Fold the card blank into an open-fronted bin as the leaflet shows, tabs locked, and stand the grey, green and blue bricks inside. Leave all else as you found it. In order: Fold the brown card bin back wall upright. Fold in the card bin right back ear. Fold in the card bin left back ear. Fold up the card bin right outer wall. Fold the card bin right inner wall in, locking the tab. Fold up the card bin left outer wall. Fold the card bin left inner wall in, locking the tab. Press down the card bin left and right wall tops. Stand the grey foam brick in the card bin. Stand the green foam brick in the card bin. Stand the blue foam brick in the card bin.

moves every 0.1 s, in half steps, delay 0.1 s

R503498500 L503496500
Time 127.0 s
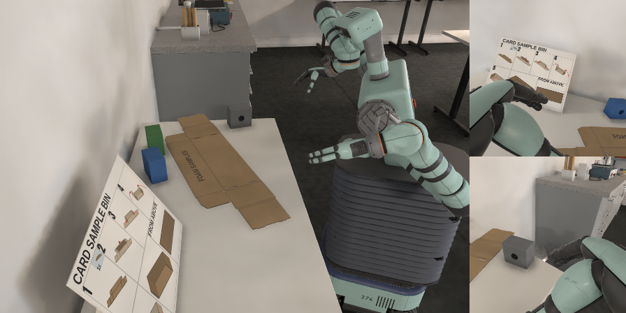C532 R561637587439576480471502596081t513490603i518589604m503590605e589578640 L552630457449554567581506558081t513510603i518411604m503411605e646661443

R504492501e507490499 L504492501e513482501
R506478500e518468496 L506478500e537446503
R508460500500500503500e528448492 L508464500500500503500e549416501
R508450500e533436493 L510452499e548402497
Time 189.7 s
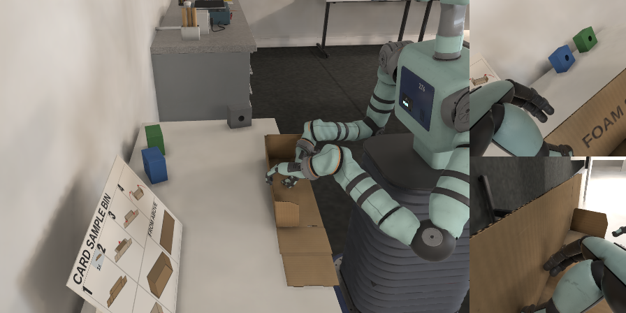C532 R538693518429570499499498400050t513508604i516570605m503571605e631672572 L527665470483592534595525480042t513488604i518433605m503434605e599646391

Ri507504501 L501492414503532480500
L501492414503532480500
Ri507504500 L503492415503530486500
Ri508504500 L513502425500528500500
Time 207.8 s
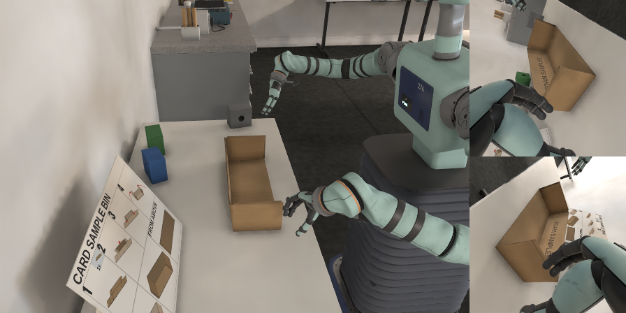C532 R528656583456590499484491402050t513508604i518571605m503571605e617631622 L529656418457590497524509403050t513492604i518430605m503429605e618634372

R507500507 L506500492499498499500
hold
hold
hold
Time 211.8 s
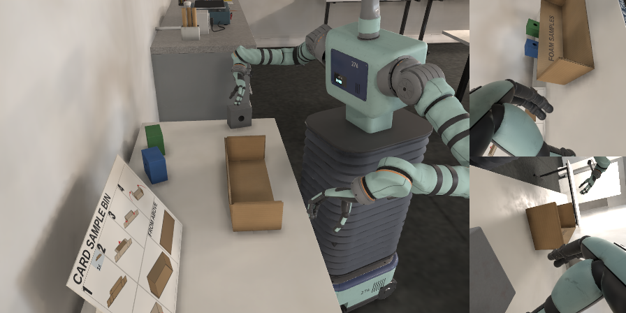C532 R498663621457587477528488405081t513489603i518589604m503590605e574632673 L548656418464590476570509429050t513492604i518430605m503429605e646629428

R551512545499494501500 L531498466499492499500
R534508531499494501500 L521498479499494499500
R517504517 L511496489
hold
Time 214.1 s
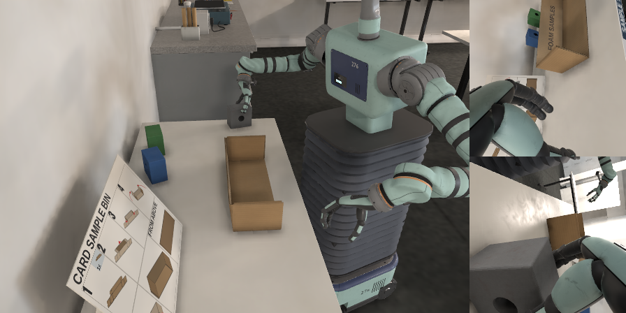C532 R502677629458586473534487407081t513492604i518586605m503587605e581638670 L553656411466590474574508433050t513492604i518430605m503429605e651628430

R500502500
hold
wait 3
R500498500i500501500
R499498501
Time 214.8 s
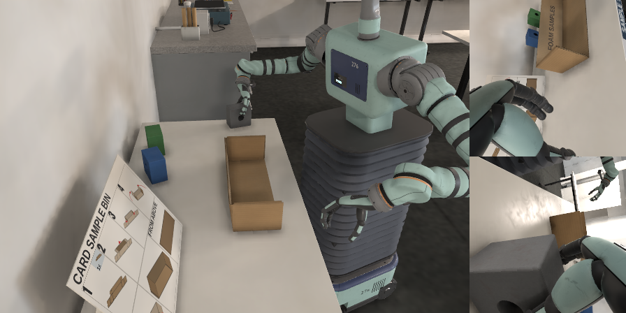C532 R501679629458587473534487407081t513492604i518586605m503587605e581639669 L553656411466590474574508433050t513492604i518430605m503429605e651628430

hold
hold
hold
Rt500507500i500495500m500494500
Rt500513500i500490500m500489500
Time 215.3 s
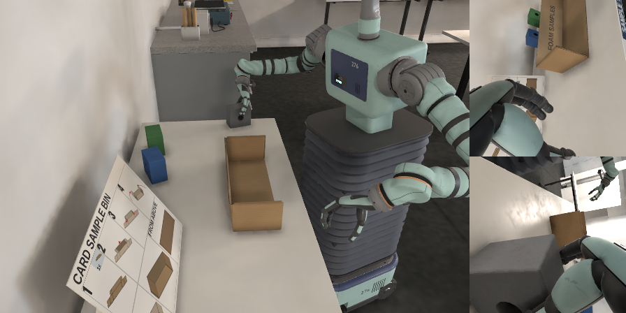C532 R501679629458587473534487407081t513492604i518587605m503587605e580639669 L553656411466590474574508433050t513492604i518430605m503429605e651628430

Rt500513500i500492500m500488500
Rt499500500i500505498m500497500
Rt500502501i500505500m500502500
Rt500513501i500497502m500495500
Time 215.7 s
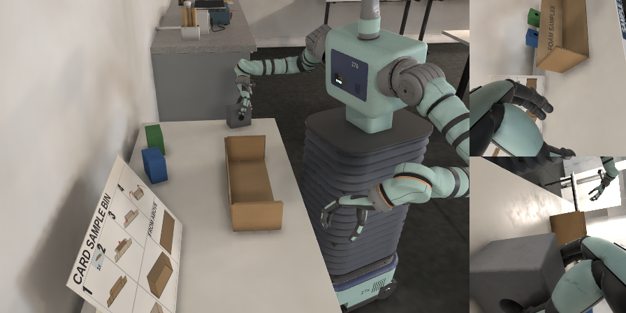C532 R501679629458587473534487407062t513503604i518579606m503576605e580639669 L553656411466590474574508433050t513492604i518430605m503429605e651628430

Rt501521499i500485501m500491500
Ri500485500
R501486501t502518498i500489499
R501464501i500497500m500493499
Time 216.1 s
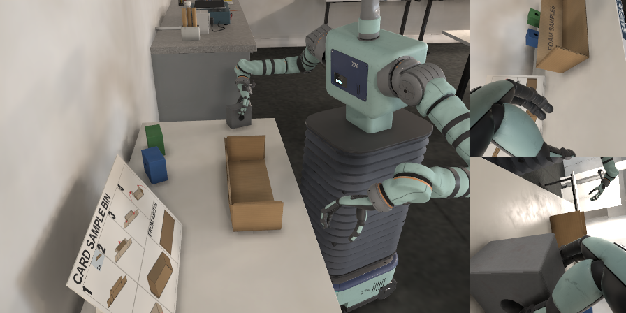C532 R501679629458587473534488407054t512507605i518574607m503574605e580639669 L553656411466590474574508433050t513492604i518430605m503429605e651628430

R503436500t501516498i500496500m500491499
R501412501t500516498i500494500m501490499e496460521
R500398500i500492500m501489499
R501394496t499513498i500494500m501491499
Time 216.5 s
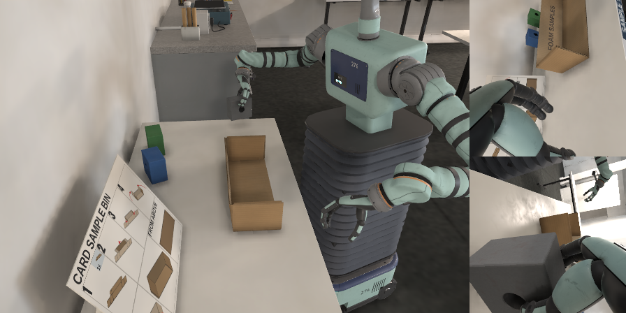C532 R501666629458587473534488407049t514511605i518573606m503573605e580633672 L553656411466590474574508433050t513492604i518430605m503429605e651628430

R496404476t499509499i500498500m500494500
R490422448500502500500t499506499i500501499m500496499
R487444422500504500500t499503500i500502500m500497500
R484468405499504501500t499501500i500503500
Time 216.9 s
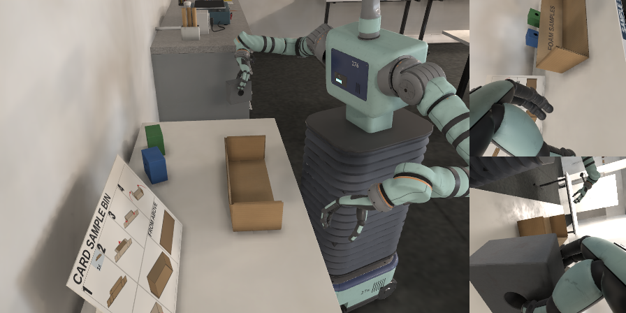C532 R500646623458587474533488406046t513512605i518571606m503572605e575622677 L553656411466590474574508433050t513492604i518430605m503429605e651628430

R484484397497504500500t499500500i500501500m500497500
R484490397497504500500t500499500i500501500m500498500
R484490397499504501500
R484490397499504501500
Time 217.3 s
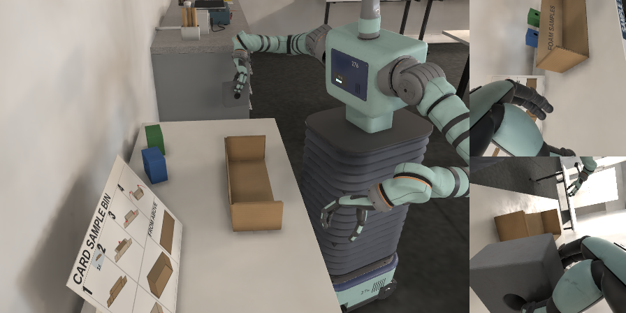C532 R496642601457587476530488405049t513510605i518573606m503572606e562619676 L553656411466590474574508433050t513492604i518430605m503429605e651628430

R484490397497504503500t500502500
R486490395497504503500t500506499i500497500m500496499
R489490395497504500500t500511499i500494500m500495499e408498450
R492490395497506500500t500513499i500493500m500494499e411520436
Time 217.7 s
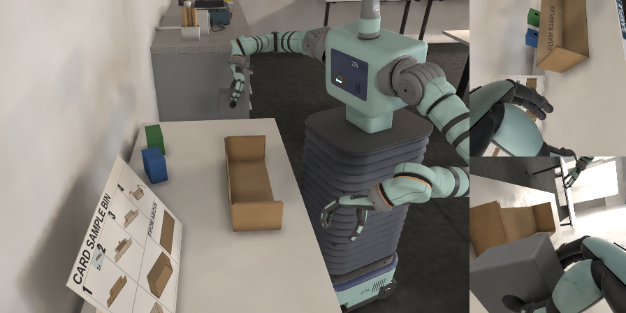C532 R492641578456587477527489404050t513510605i518574606m503572606e542614670 L553656411466590474574508433050t513492604i518430605m503429605e651628430

R493492394t500509499i500496500e415536424
R499494394499504501500t499506500i500498500m500495500
R504498394499504501500t499504500i500499500m500496500
R508498393499504501500t499502500i500501500
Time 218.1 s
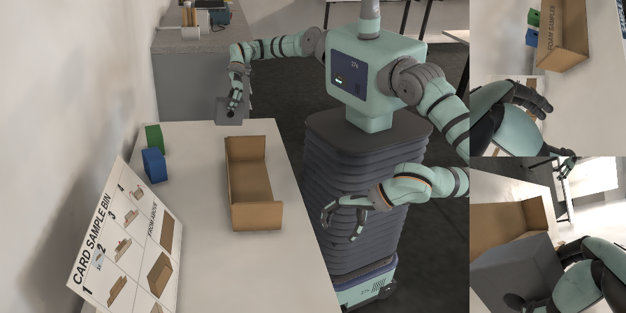C532 R490640555456587479523488403047t513512605i518571606m503571605e524620654 L553656411466590474574508433050t513492604i518430605m503429605e651628430

R511500393499504501500m500497500
R516502394499504501500t499501500i500502500e459540391
R521504397499506501500e470540388
R527506397499506501500m500498499
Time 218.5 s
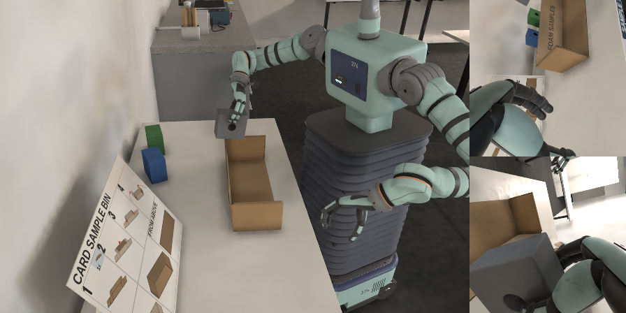C532 R492641532455587481520488403048t513511605i518572606m503571606e512627631 L553656411466590474574508433050t513492604i518430605m503429605e651628430

R530508397499504501500
R534510398499504501500t500505499i500499499m500497499
R535510400499504501500t500508499i500497500m501496500
R535510400499506501500t500509499i500496500m501495500
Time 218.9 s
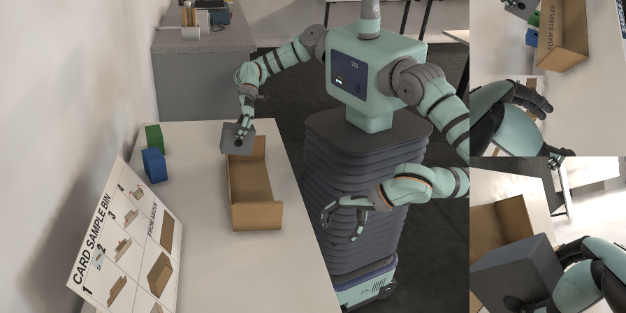C532 R498643509454587482516488402049t512510605i518573606m503571605e508632608 L553656411466590474574508433050t513492604i518430605m503429605e651628430

R535510400t500505499i500498500m500496499
R535510402499504501500t500503500i499500500m500496499
R533510414499504501500t500502500
R525506435499504501500i500501500m500497500
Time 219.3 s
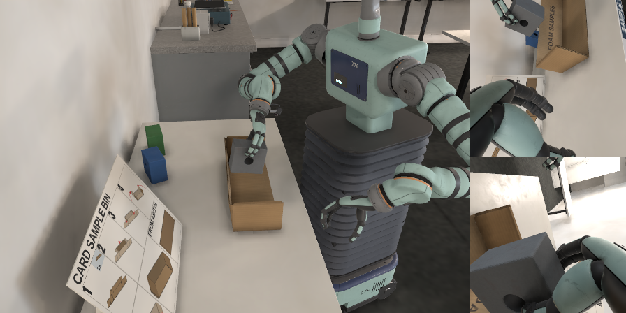C532 R505646487453587484512488401048t513511604i518571605m503571605e511633585 L553656411466590474574508433050t513492604i518430605m503429605e651628430

R517502460t500502500i500501500m500498500
R510500484
Rt500502500i500501500
Rt500501500i500501500
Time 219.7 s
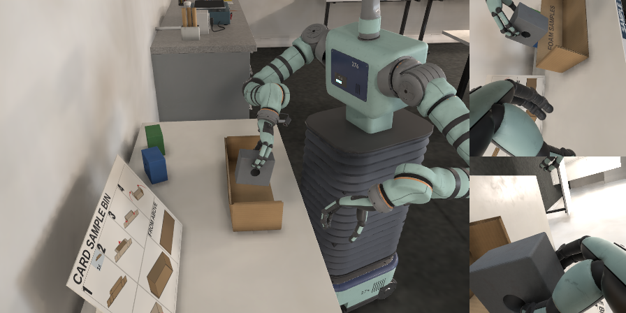C532 R508648477452587485510488401049t513510605i518572605m503571605e514633576 L553656411466590474574508433050t513492604i518430605m503429605e651628430

hold
R506504503i500501500
R513516507
R513540507t500504500
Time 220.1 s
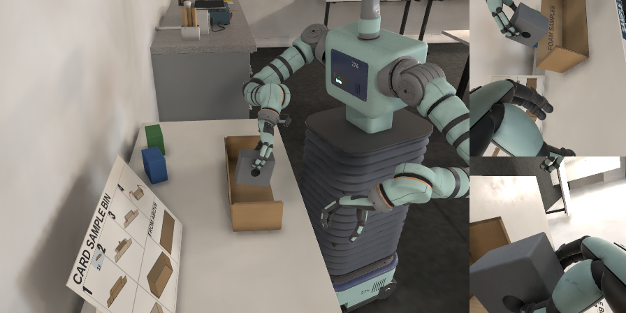C532 R508648477452587485510488401050t513509605i518573605m503571605e514633576 L553656411466590474574508433050t513492604i518430605m503429605e651628430

R506568506t500506500i500498500m500497500
R501586504t500507500
R503588503m500496499
R503576503t499504499
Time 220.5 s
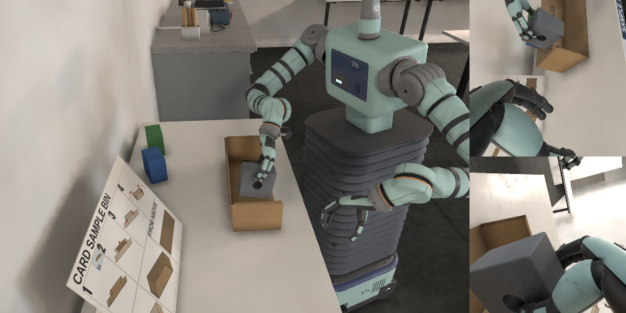C532 R510663477452587485510488401049t513510605i518572605m503572606e518640578 L553656411466590474574508433050t513492604i518430605m503429605e651628430

R501554504t499503499m500496499
R501536504t499502500i500501500m501497500
R500524503
R501514501
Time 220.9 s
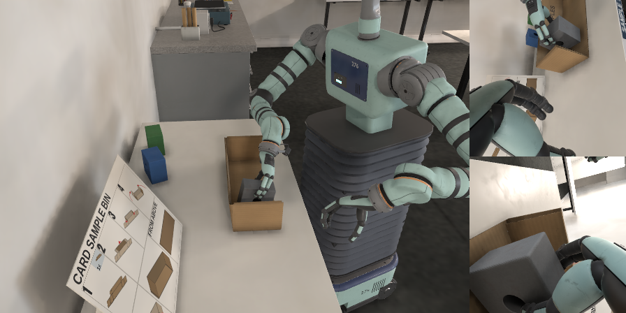C532 R510676478452587485510488401049t513510604i518572605m503571605e521645580 L553656411466590474574508433050t513492604i518430605m503429605e651628430

Rt500502500
Rt500503500
Rt501505500i500498500m500496500
Rt501506499m500496499
R500498503t500503500i500499500m500498500
R500500503t500499500i500501500m500499500
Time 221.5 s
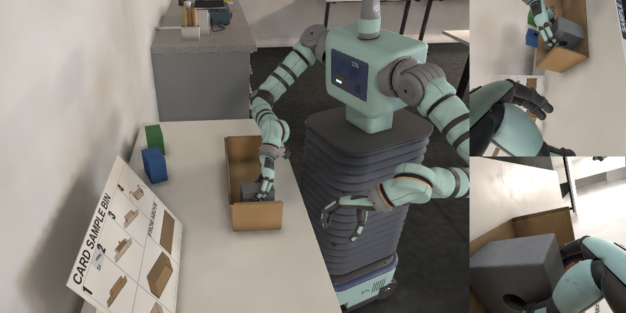C532 R510678478452587485510488401049t512510605i518572605m504571605e522646580 L553656411466590474574508433050t513492604i518430605m503429605e651628430

Rt500498500i500502500m500501500
Rt500498500i500503500m500502500
R501494501t500497500i500504500m500503500
Rt500497500i500504500m500503500
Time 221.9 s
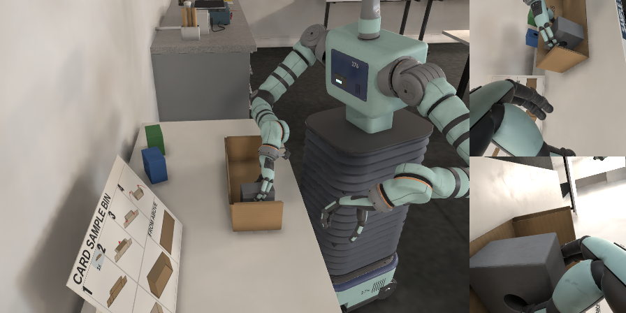C532 R510679478452587485510488401053t512508605i518574605m504573606e522646580 L553656411466590474574508433050t513492604i518430605m503429605e651628430

Rt500490500i500509500m500508500
R501494504t501486499i500512499m500512499
R501482504t501485499i500510499m500513500
R501462501
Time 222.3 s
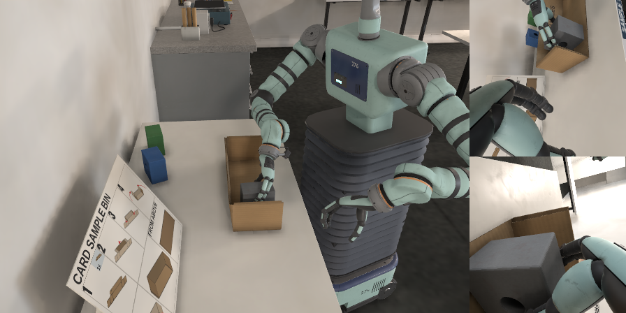C532 R510678478452587485510488401075t512497604i518586605m504583605e522646580 L553656411466590474574508433050t513492604i518430605m503429605e651628430

R496440507499502499500i500502499
R486420517499506499500
R469422534497512500500
R448440555496520499500
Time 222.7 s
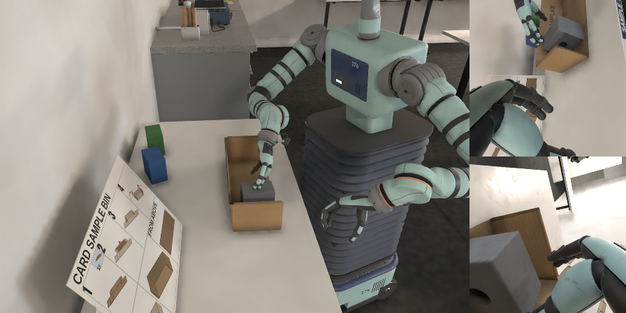C532 R508664480452587485507487401081t513490603i518587605m504589606e519643581 L553656411466590474574508433050t513492604i518430605m503429605e651628430

R434460569494526497500i500503499
R429470574493528499500
R429474574493528499500
R428474572493528499500
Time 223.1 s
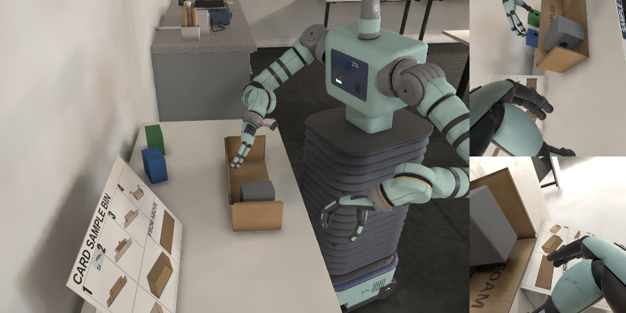C532 R493656495452587490488482402081t513490603i518588605m504589606e515642591 L553656411466590474574508433050t513492604i518430605m503429605e651628430

R428476572494530497500
R429478574494530497500
R429482574493528499500
R428486575493528499500
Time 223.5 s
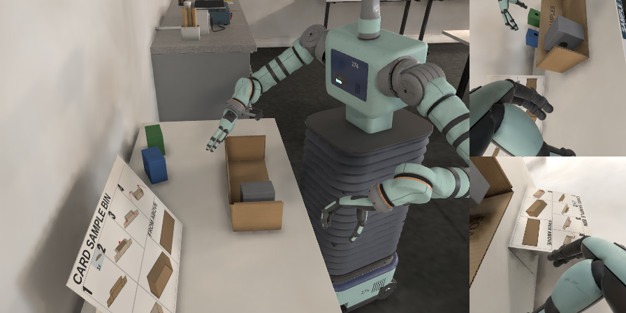C532 R477652511452588496467478408081t513490603i518588605m504589606e514641602 L553656411466590474574508433050t513492604i518430605m503429605e651628430

R428492575494530497500
R428496575493530499500
R428502575493528499500e499492538
R428506575493528499500
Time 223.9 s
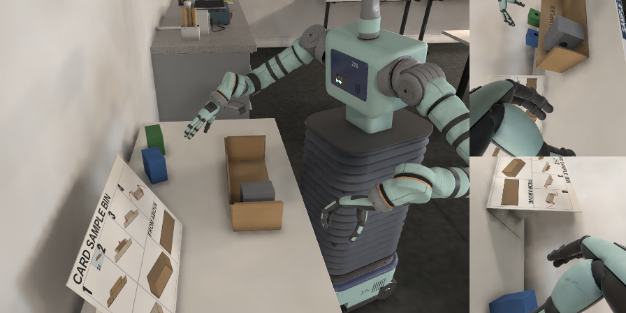C532 R461651527454589502447474419081t513490603i518588605m504589606e514641611 L553656411466590474574508433050t513492604i518430605m503429605e651628430

R428510575493530499500
R429516574494530497500
R429520574494528497500
R429522574493528499500
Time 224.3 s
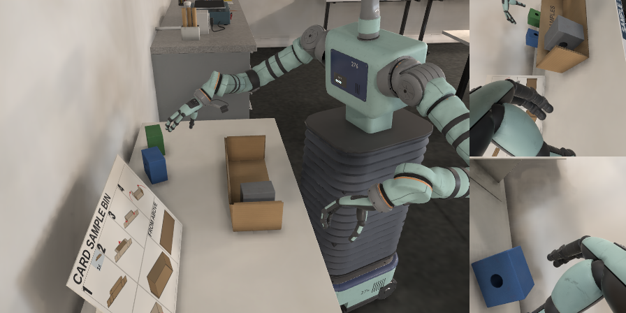C532 R445654543457590507430472434081t513490603i518588605m504589606e514640618 L553656411466590474574508433050t513492604i518430605m503429605e651628430

R431526572494528500500
R431528572494528500500
R429526571493526499500
R431526569493526499500
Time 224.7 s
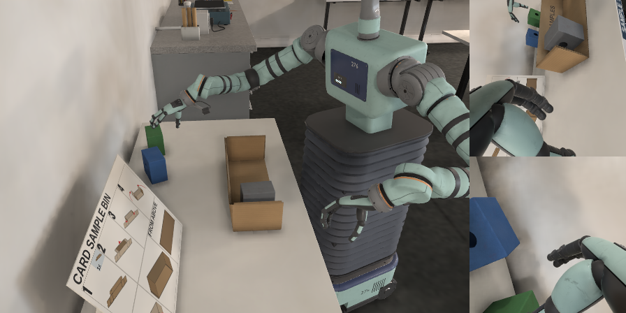C532 R429661559461591511418470452081t513490603i518588605m504589606e515639620 L553656411466590474574508433050t513492604i518430605m503429605e651628430

R441522562496524499500
R455516548497520500500
R473508530497512500500
R490502513
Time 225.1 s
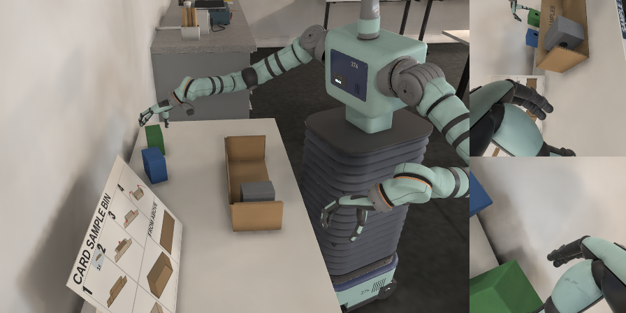C532 R417666571464592514410470467081t513490603i518588605m504589606e513637618 L553656411466590474574508433050t513492604i518430605m503429605e651628430

hold
hold
hold
hold
R501510504
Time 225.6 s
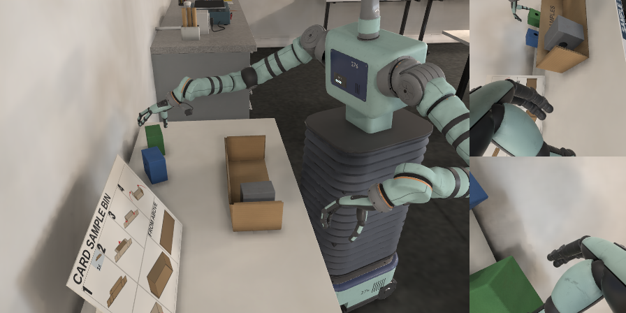C532 R416666572464592514410470468081t513490603i518588605m504589606e512637618 L553656411466590474574508433050t513492604i518430605m503429605e651628430

R500522506e501500499
R500528508e500502497
R500528508e503504494
R500532508500502500500e501506493
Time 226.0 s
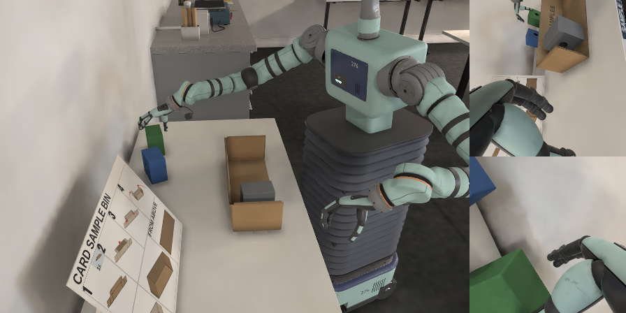C532 R416671573464592514410470468081t513490603i518588605m504589606e513637618 L553656411466590474574508433050t513492604i518430605m503429605e651628430

R500532508
R499528507
R499522507
R501512504
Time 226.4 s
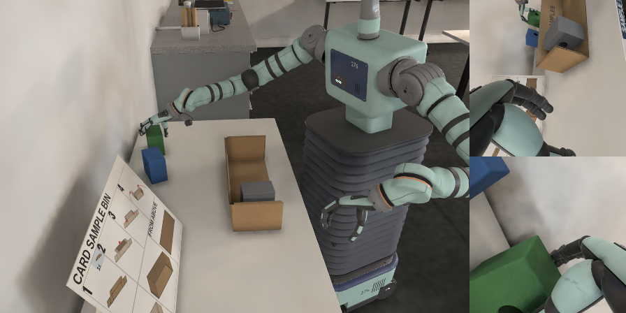C532 R415678574464592514410470468081t513490603i518588605m504589606e513639617 L553656411466590474574508433050t513492604i518430605m503429605e651628430

R503502503
hold
hold
Rt500507501i500499500m500497499
Rt500513501m500492499
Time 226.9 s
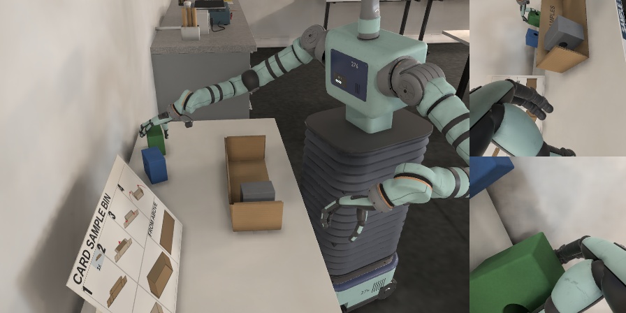C532 R415680575464592514410470468081t513490603i518588604m504589606e514639617 L553656411466590474574508433050t513492604i518430605m503429605e651628430

Rt500515501m500489500
Rt500512500m500487500
Rt500501500i500501499m500499500
Rt500505501i500496501m500501500
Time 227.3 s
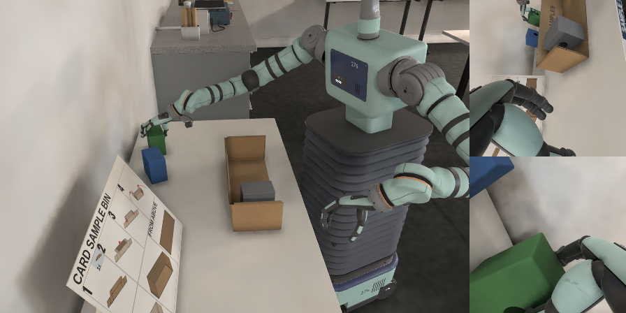C532 R415680575464592514410470468068t513502604i517585605m504578605e514639617 L553656411466590474574508433050t513492604i518430605m503429605e651628430

Rt500511501i500491502m500501500
Rt501518500i500491502m500497500
R501494501i500494501
R501476501t501518499i500494501m500497500
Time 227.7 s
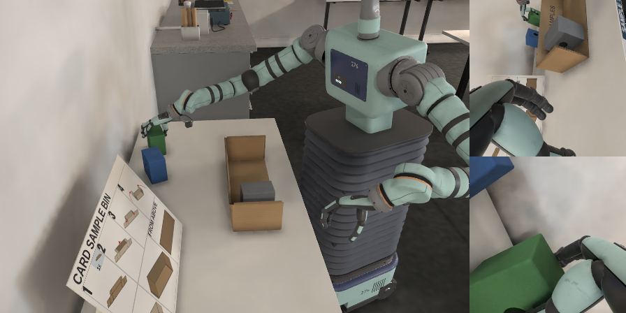C532 R415680575464592514410470468064t512502605i518580607m504578605e514639617 L553656411466590474574508433050t513492604i518430605m503429605e651628430

R504454501
R516436493500494500500i499494501
R531424480500486500500
R551430466500480500500
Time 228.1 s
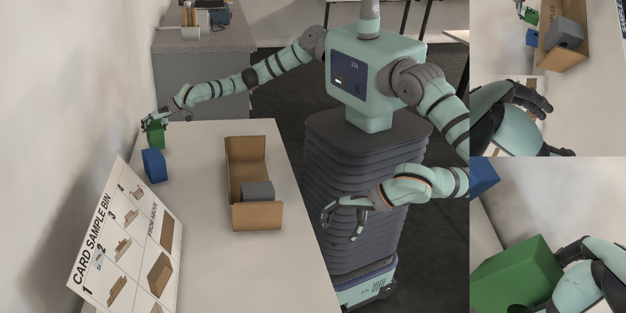C532 R416671574464592514411470467058t512507605i518579607m504575605e513638619 L553656411466590474574508433050t513492604i518430605m503429605e651628430

R565442455500474500500t502515499i500491500m500496500
R571452449500470500500i500491500m500495500
R574456446499470499500t502515499i500492499
R575458448499468499500
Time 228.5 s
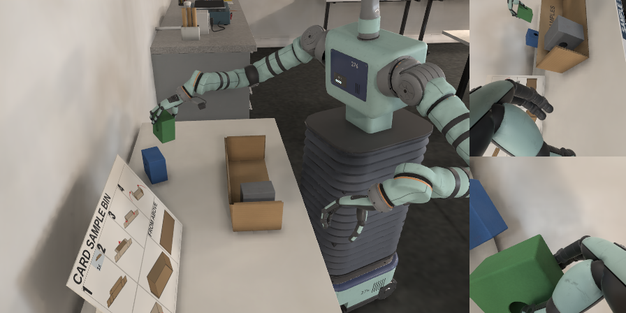C532 R429658564461592507418469451053t512509605i517576608m504572605e515637626 L553656411466590474574508433050t513492604i518430605m503429605e651628430

R575458448499468499500t502515498i500493498m500498499e497486517
R576460446500468497500t501513497i500492498m500494499
R578464445500468497500t501509498i500495499m500494499
R578470445499466499500t500505500i500497500m500495500
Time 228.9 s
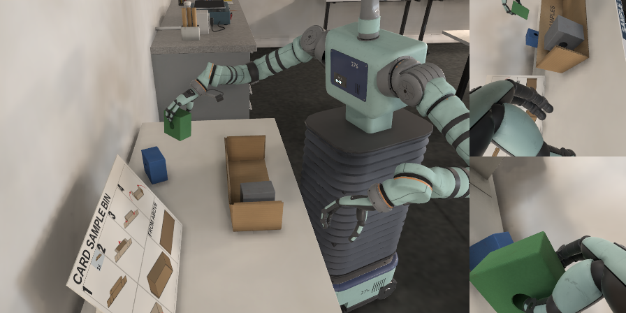C532 R445650552461592498432470433043t514516604i517571606m504571605e515635629 L553656411466590474574508433050t513492604i518430605m503429605e651628430

R579474443499466499500t500502500i500499500m500497500
R581478442499466499500t499501500i500501500m500498500
R581484442499466499500t499500500i500502500
R581490442499466499500t499500500i500503500m500499500
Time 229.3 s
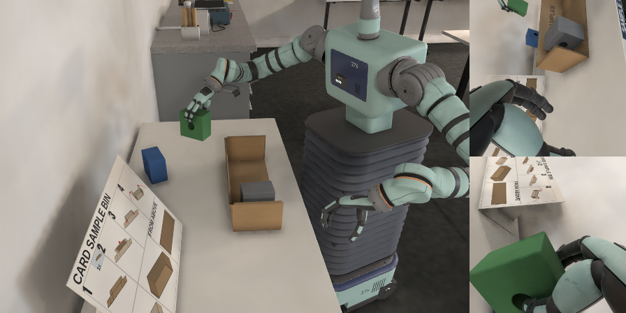C532 R462644539463592489451470418043t514515604i517571606m504571605e514634629 L553656411466590474574508433050t513492604i518430605m503429605e651628430

R581496439500464497500
R579502441500466497500t499500500
R581506442499466499500
R581508442499466499500i500501500
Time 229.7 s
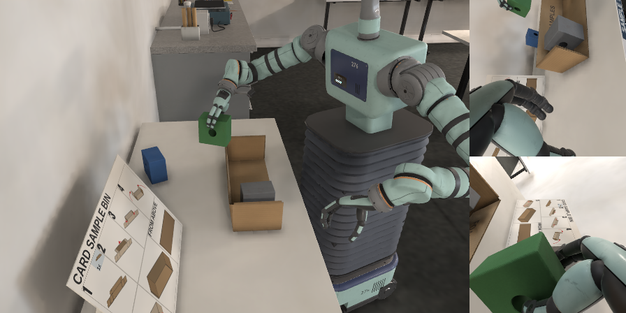C532 R480644526467592480472470409046t513513604i517573606m504571605e513635624 L553656411466590474574508433050t513492604i518430605m503429605e651628430

R581510442499466499500
R579512443500466500500t501500500
R575512448500466500500m500499500e503516455
R561508459499474499500e504514462
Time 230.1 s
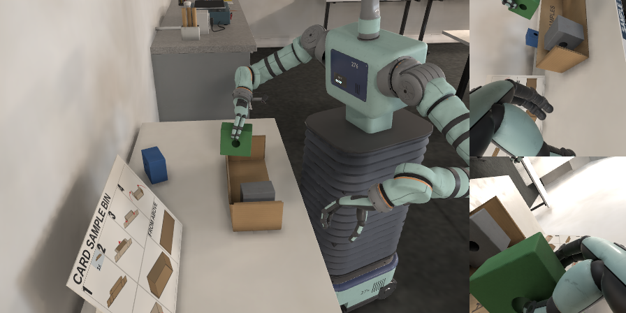C532 R497647512473592472497470405048t513512604i517574606m504571605e512637615 L553656411466590474574508433050t513492604i518430605m503429605e651628430

R542504472499482499500t499501500
R523500486
hold
hold
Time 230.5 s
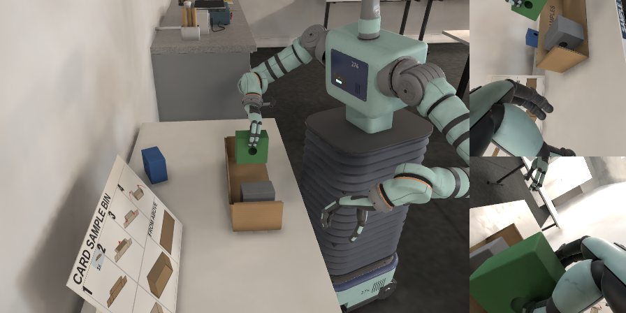C532 R507648505478592469510470405049t513511604i517574606m504571605e512639609 L553656411466590474574508433050t513492604i518430605m503429605e651628430

R501498504500498500500t500501500
hold
hold
R501516501t500502500
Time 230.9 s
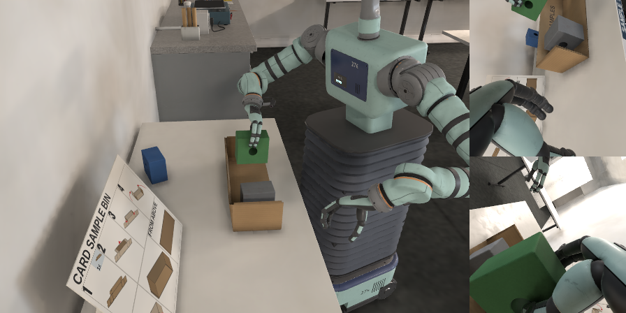C532 R507648505478592469511470405049t513511604i517574606m504571605e512639609 L553656411466590474574508433050t513492604i518430605m503429605e651628430

R501536501t500503500m500498500
R500560503i500499500
R500578503
R500584503
